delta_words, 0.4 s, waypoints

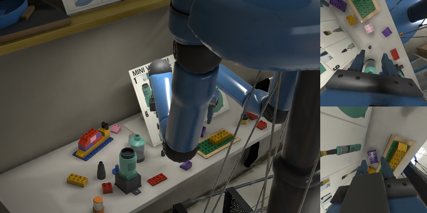R 192 1063 1584, 0 100 1, 93 0 -36, 41. L 48 997 1424, 12 99 0, -1 0 -100, 49. Base. Camera 1132, 2 54 84, 100 -3 0

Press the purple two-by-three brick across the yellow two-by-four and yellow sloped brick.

R left 4 down 16 near 5 ccw 2 L left 130 up 13 near 64 tipaway 1 cw 19 tipleft 7
